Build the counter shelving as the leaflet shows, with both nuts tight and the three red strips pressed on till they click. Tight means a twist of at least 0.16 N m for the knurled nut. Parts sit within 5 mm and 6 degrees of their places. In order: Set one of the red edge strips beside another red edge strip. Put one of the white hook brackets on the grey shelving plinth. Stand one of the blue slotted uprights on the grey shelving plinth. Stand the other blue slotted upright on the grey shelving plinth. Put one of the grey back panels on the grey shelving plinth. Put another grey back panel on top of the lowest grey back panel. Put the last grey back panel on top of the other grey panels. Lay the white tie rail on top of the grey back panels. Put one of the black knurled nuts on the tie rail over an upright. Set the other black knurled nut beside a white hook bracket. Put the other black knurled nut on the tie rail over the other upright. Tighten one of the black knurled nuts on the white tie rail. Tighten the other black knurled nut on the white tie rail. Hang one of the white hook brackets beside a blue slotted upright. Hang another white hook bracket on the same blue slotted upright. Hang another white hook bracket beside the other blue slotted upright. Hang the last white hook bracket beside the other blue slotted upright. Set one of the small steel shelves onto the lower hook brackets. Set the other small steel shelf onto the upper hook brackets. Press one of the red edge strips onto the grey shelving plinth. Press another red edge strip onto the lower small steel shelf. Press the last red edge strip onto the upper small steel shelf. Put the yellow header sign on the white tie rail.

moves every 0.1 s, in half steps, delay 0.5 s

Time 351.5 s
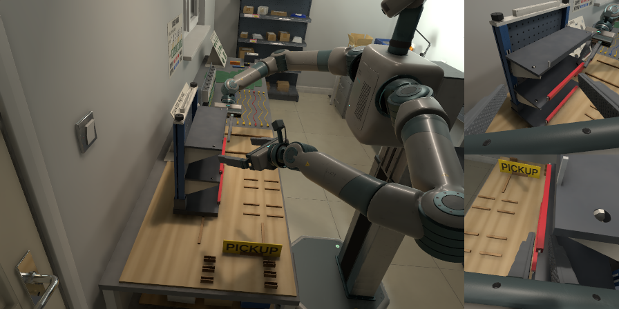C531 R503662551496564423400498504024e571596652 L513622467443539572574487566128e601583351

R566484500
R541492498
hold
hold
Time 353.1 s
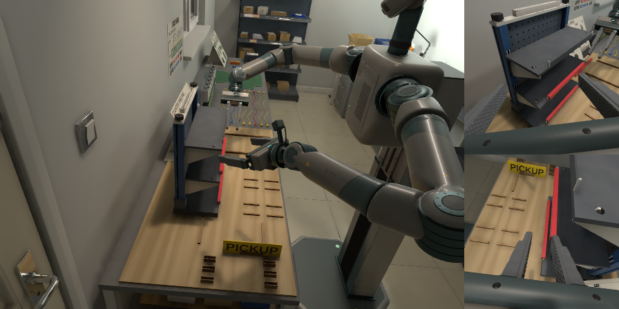C531 R510653565496567426400498504034e582588662 L513622467443539572574487566128e601583351

R472564627543502497500
R472562627543500497500
R473562629543500497500
R473562629543500497500
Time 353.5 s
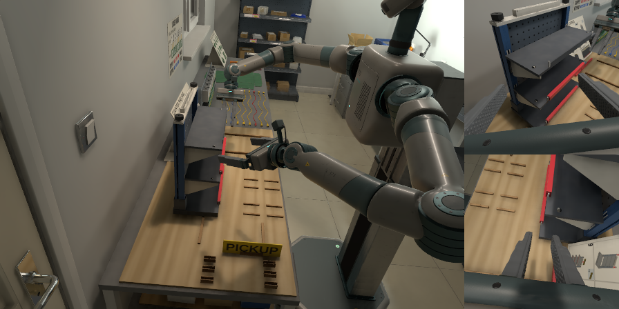C531 R505661586497580440400499504034e582586663 L513622467443539572574487566128e601583351

R473562629544500499500
R473562629544500499500e461504470
R471560630544500499500
R473554622541502498500
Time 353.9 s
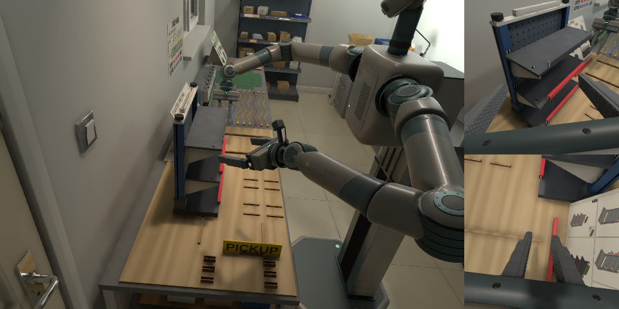C531 R501670604498590457400499504034e579584661 L513622467443539572574487566128e601583351

R480538587531502500500
R490520548
R496506516
hold
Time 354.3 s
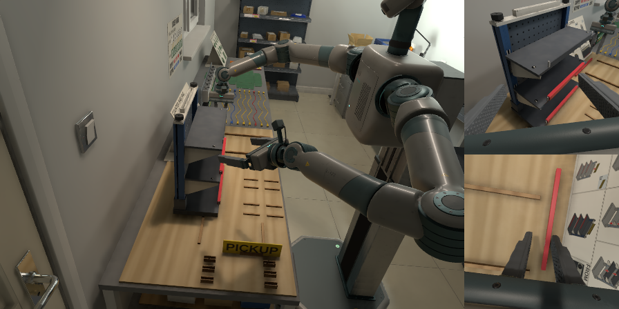C531 R496682627499598481400500504034e574585657 L513622467443539572574487566128e601583351

hold
hold
hold
hold
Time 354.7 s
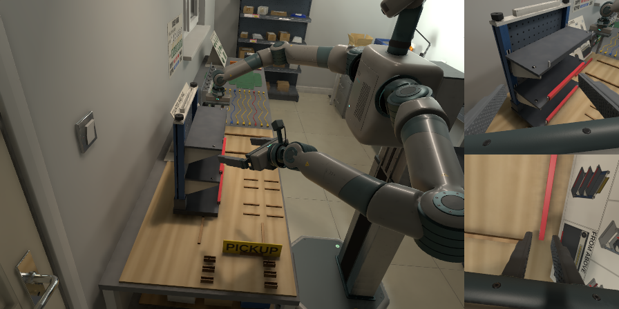C531 R492689643500600498400501505034e569587653 L513622467443539572574487566128e601583351

R501498497
hold
hold
R502528499500498500494
R503556501500498500492
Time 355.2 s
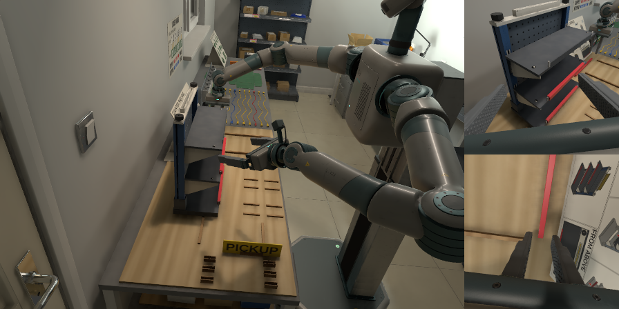C531 R492690644500600500400500505034e569587653 L513622467443539572574487566128e602583351

R503580501
R503582501
R502570499
R503552501
R502530499
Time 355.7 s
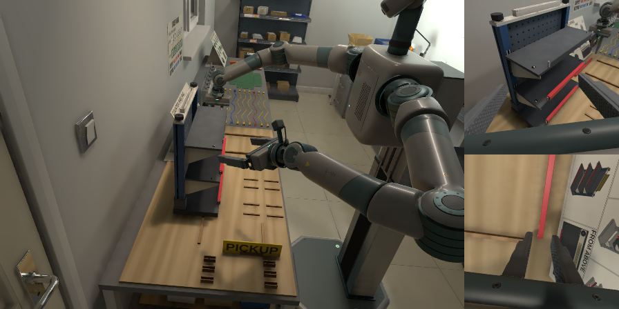C531 R491690643500600500400500505033e569587653 L513622467443539572574487566128e602583351

hold
hold
R502498499500500500474
hold
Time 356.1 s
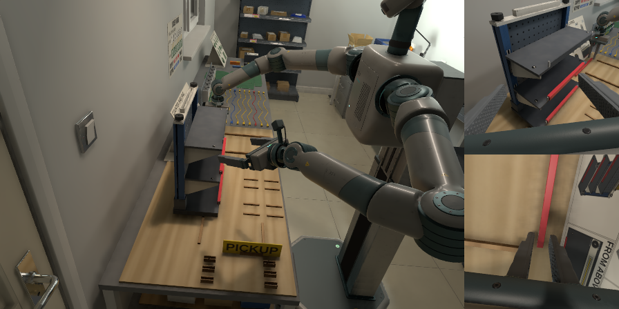C531 R492703644500600500400500504026e567595649 L513622467443539572574487566128e601583351

hold
hold
R502492499
R502464499
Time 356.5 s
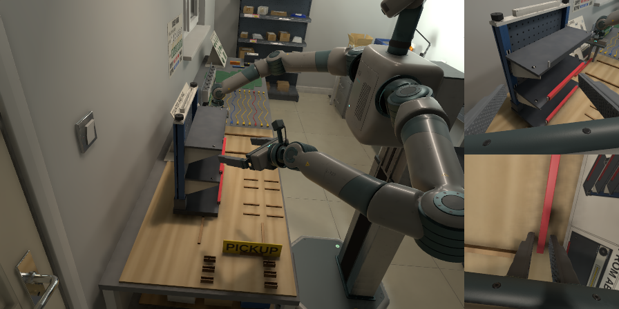C531 R492707644500600500400500504026e566597647 L513622467443539572574487566128e602583351

R503436501
R501436502
hold
R502484499
hold
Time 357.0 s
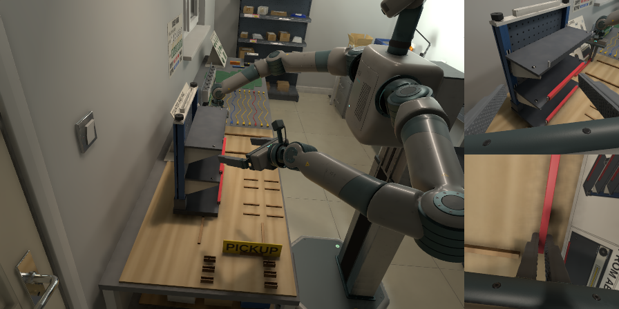C531 R492707643500600500400500504011e566597647 L513622467443539572574487566128e602583351

hold
hold
hold
hold
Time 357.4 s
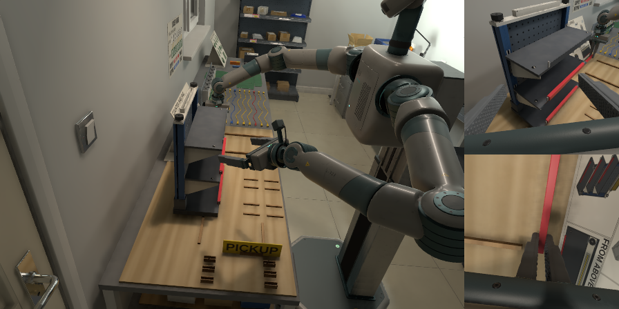C531 R492699644500600500400500504011e567592650 L513622467443539572574487566128e602583351

R504496500
hold
hold
hold
R527470472
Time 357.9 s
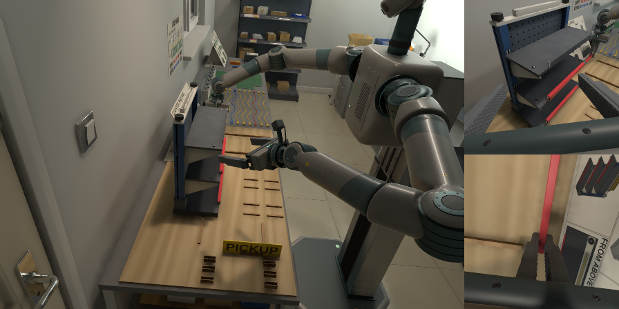C531 R492698644500600500400500504011e567592650 L513622467443539572574487566128e602583351

R550444444
R572420419e546438549
R582412411e546440545
R583412410e542444538
R583414410
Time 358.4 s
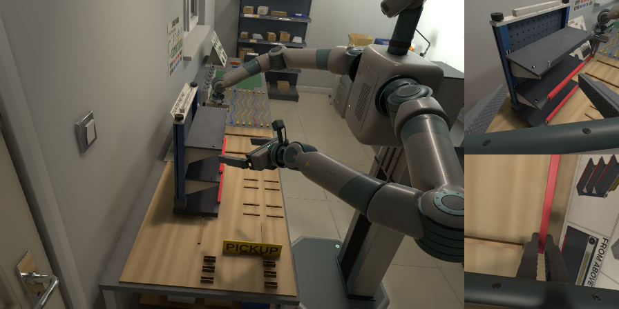C531 R492698644500600500400500504011e568592651 L513622467443539572574487566128e602583351

R581414409499500498500
R582412408
R580412407
R576412405
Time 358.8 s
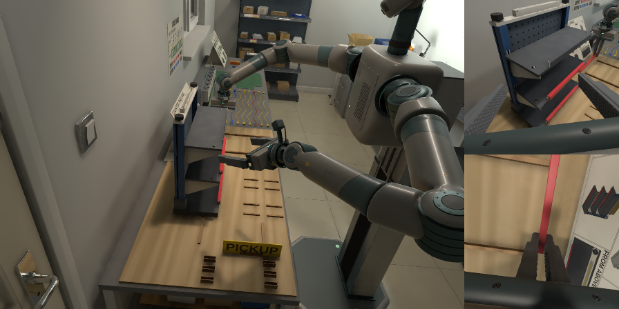C531 R501688633499600501400499504011e574584658 L513622467443539572574487566128e602583351

R562410402
R544410394e470460481
R519410388e444454461
R498412384500500500500
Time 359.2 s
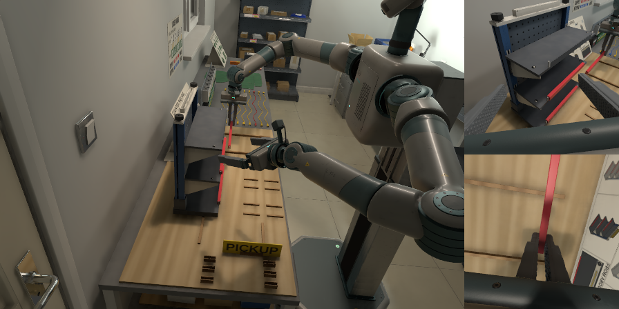C531 R513675619499600501400499504011e580577663 L513622467443539572574487566128e601583351

R482412382
R475414382
R474414383
R474414383
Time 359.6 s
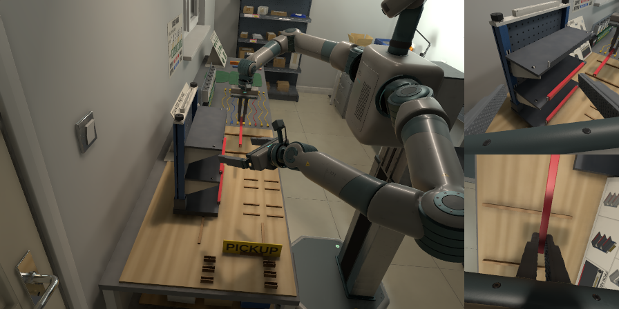C531 R524660603499600501400499504011e580571663 L513622467443539572574487566128e601583351

R474414383e427448413
R474414383e431446409
R472414384e436446406
R475418389498500501500e444452408
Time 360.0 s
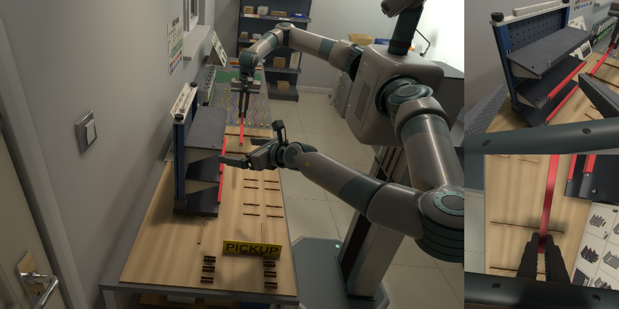C531 R522646584499600501400499504011e569564654 L513622467443539572574487566128e601583351

R483440422
R493468457
hold
hold
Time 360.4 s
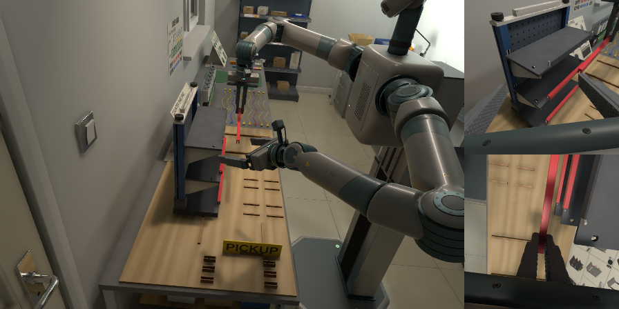C531 R517633565499600501400499504011e556556640 L513622467443539572574487566128e601583351

R502498503
hold
hold
R481500500494500501500
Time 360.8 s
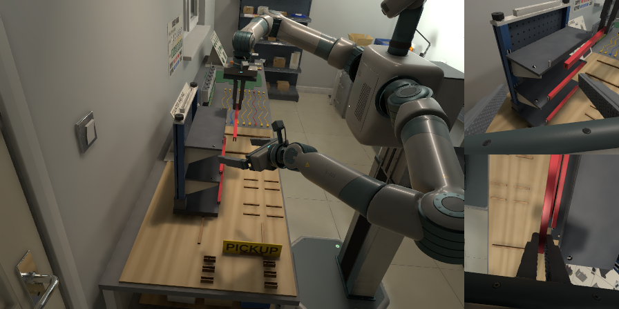C531 R514622550499600501400499504011e549549628 L513622467443539572574487566128e601583351

R461502500489500502500
R445506503487500501500
R447510504487500501500
R464514503
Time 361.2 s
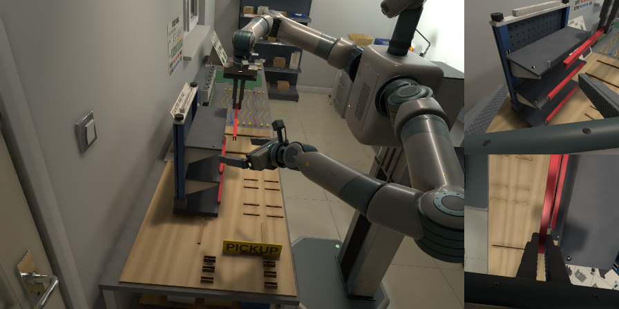C531 R514622550499600500400499504011e549549628 L513622467443539572574487566128e601583351

R482518501494500501500
R496518500
R501520502
hold
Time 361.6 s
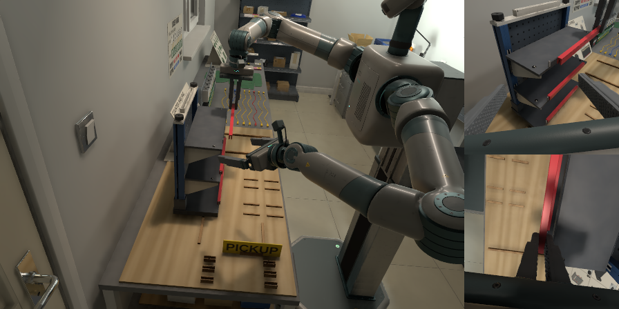C531 R509622550499600496400499504011e549551628 L513622467443539572574487566128e602583351

hold
R501502502
hold
hold
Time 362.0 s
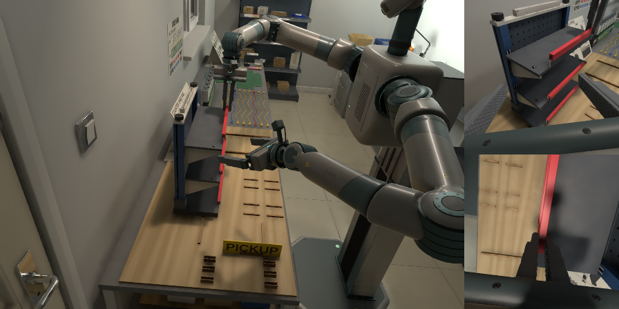C531 R504625550498600492400499504011e548554629 L513622467443539572574487566128e602583351

hold
hold
hold
hold
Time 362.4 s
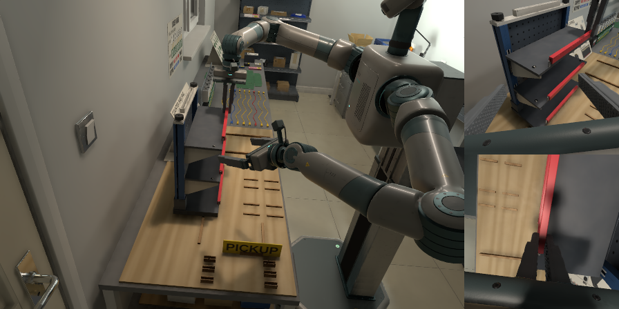C531 R504627550498600492400499504011e548556629 L513622467443539572574487566128e602583351

hold
R502504503
R502510503
R502514503
R501514502
R501508502498500501500
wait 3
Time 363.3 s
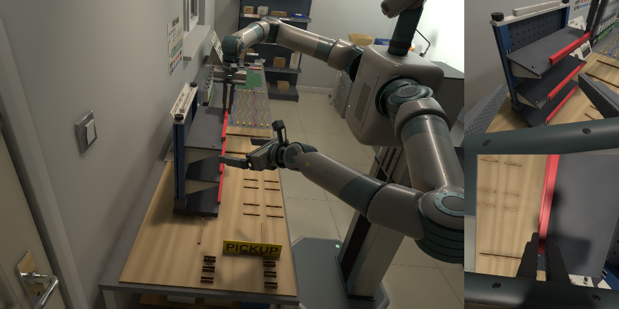C531 R504628550498600492400499504011e548556629 L513622467443539572574487566128e602583351

R499504503
R499500503
R499496503
R501492502
hold
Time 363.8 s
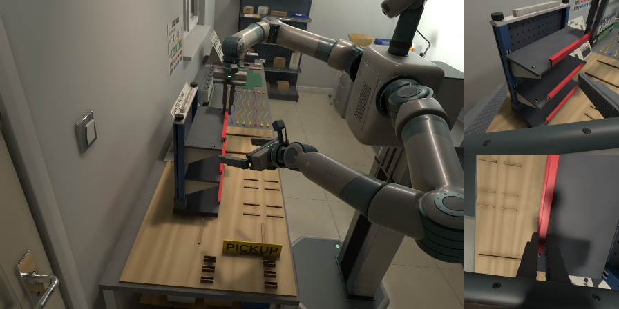C531 R504629550498600492400498504011e548557629 L513622467443539572574487566128e601583351

R502492503
hold
hold
hold
R501498502
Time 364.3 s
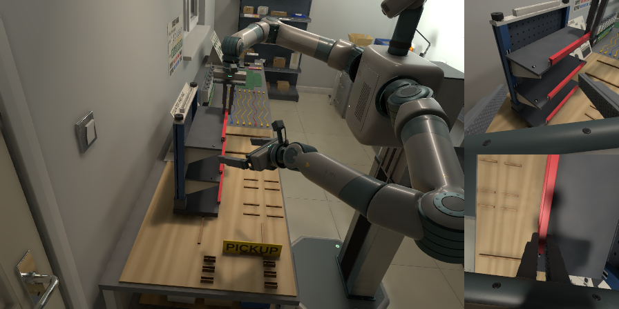C531 R503629550498600491400499504011e548557629 L513622467443539572574487566128e601583351

R501490502
R501476502
R510466501
R524466502e509476506
R542476500
R558486500
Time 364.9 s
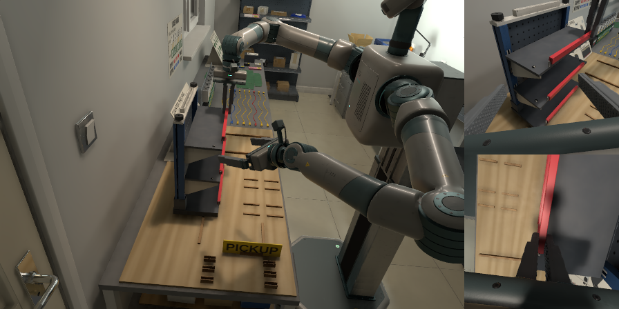C531 R504628550498600491400499504011e549556629 L513622467443539572574487566128e602583351

R556492499
R538496501
hold
hold
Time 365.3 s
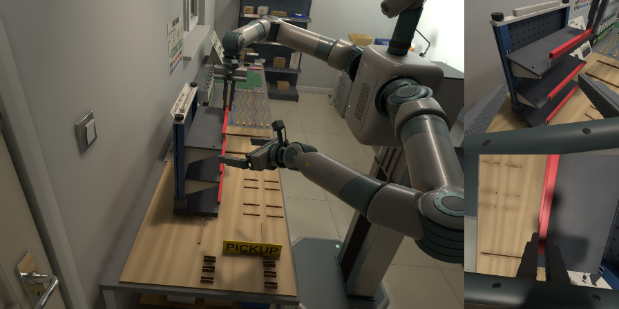C531 R504624550498600491400498504011e549554630 L513622467443539572574487566128e602583351

hold
hold
R483500503
R464502503
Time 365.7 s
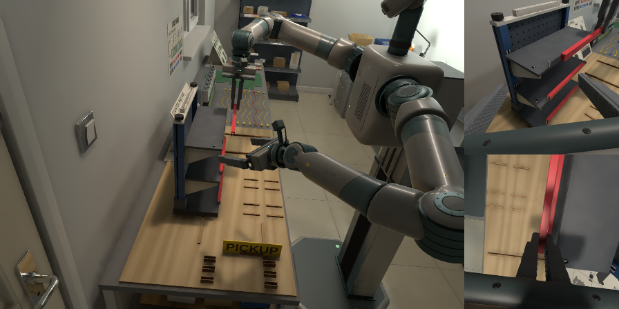C531 R512622550497600491400498504011e551552632 L513622467443539572574487566128e602583351

R449504505500500500500
R451508504
R465512505
R483516503
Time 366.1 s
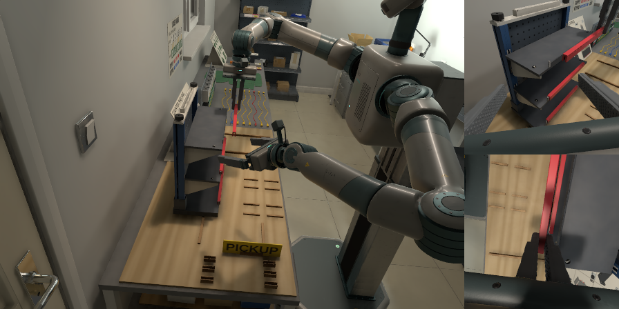C531 R513623550498600491400498504011e551552632 L513622467443539572574487566128e601583351

R497518502
R501520502
hold
R501508502500500500500
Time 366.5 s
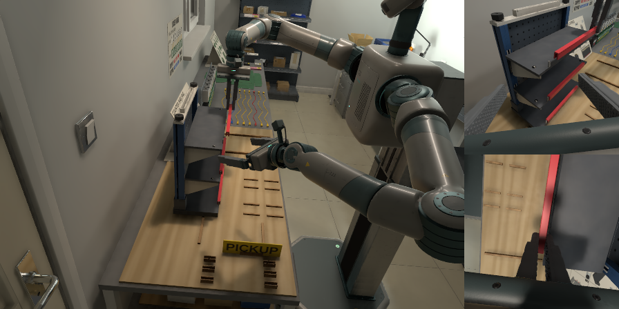C531 R506623550499600491400499504011e549553630 L513622467443539572574487566128e602583351

hold
hold
R503504501
R503508501
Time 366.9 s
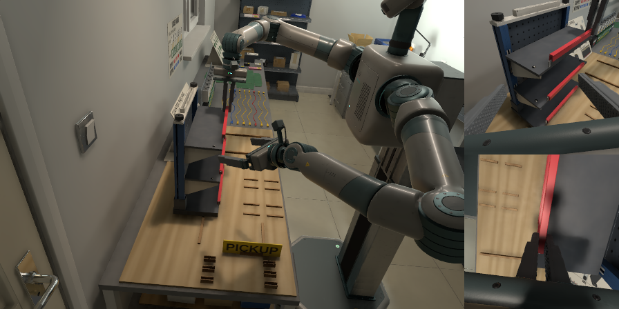C531 R504626550498600492400498504011e549555629 L513622467443539572574487566128e602583351

R503514501
R502514503
R502510503498500501500
R502508503497500499500
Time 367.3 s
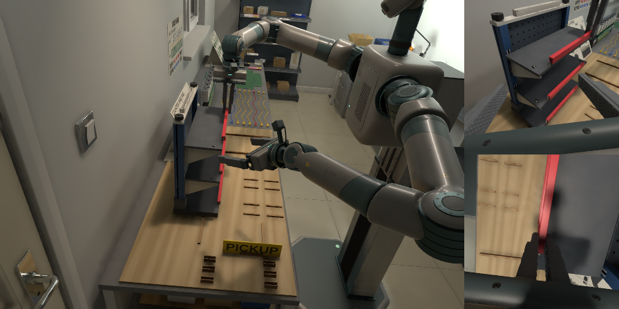C531 R504628550498600492400499504011e548556629 L513622467443539572574487566128e602583351

hold
hold
R501506502496500500500
hold
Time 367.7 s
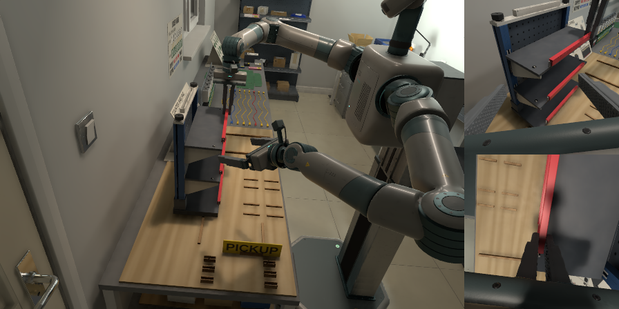C531 R504629550498600492400498504011e548556629 L513622467443539572574487566128e602583351

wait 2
R501502502
R501498502
R502494503
R502492503
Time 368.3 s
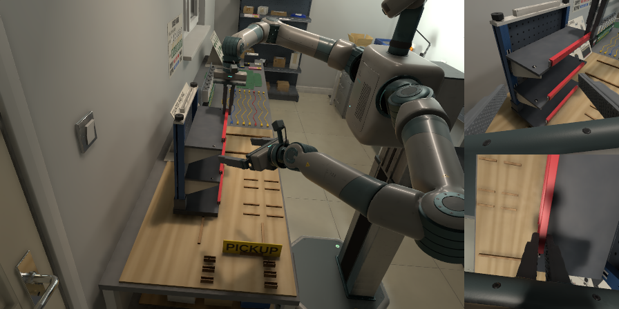C531 R504629550498600492400498504011e548557629 L513622467443539572574487566128e601583351

hold
R503492501
hold
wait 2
R500502500
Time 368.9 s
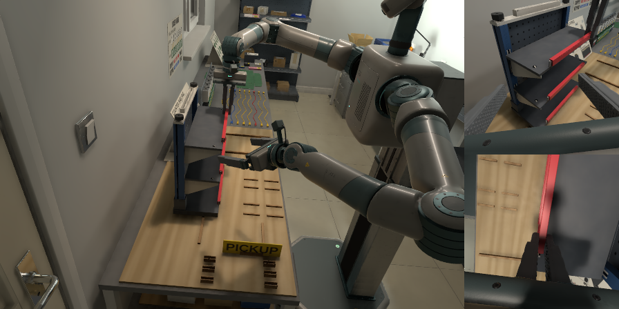C531 R504629550498600492400499504011e548557629 L513622467443539572574487566128e601583351

R500508500498500501514
R500510500498500501513
hold
hold
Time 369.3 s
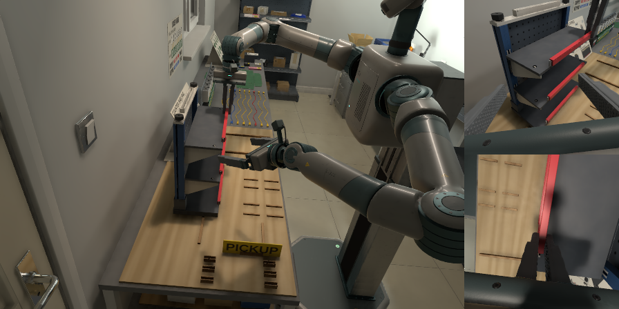C531 R504628550499600492400499504011e548556629 L513622467443539572574487566128e602583351

R504498502
R511474503e504484502
R524452502e510470508
R552448501e517466516
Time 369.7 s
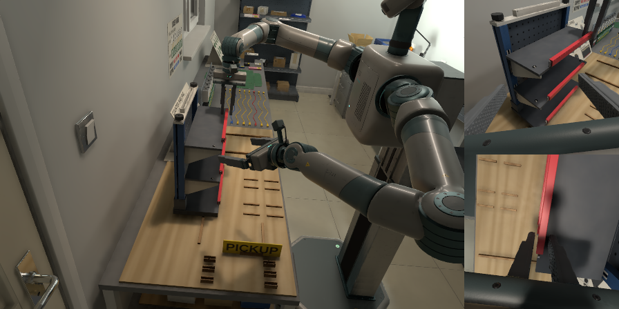C531 R503629550498600491400499504024e548557629 L513622467443539572574487566128e602583351

R574464499e520474521
R566484500
hold
hold
hold
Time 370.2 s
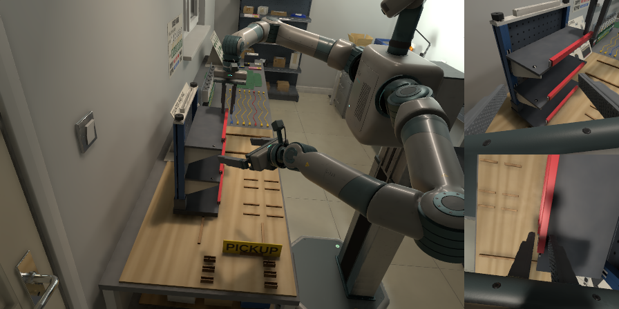C531 R504627550498600491400498504024e549555630 L513622467443539572574487566128e602583351

hold
hold
R504494502 L504492502
R504480502e500486500 L504480502e497486502
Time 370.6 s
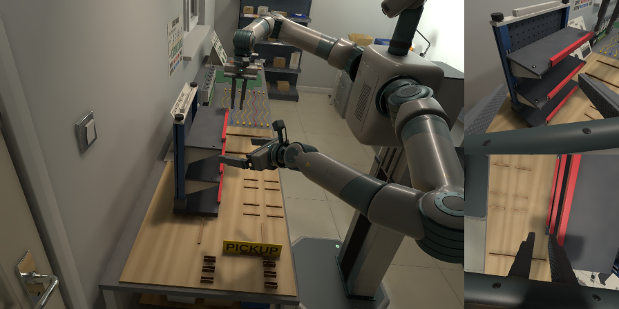C531 R514622550497600491400498504024e552552633 L513622467443539572574487566128e602583351

R504462502e500468500 L504462502e497468502
R501444502e500452500 L504446502e497452502
R504438502e499446498 L504438502e497446502
R504442502e499448498 L504442502e497446502
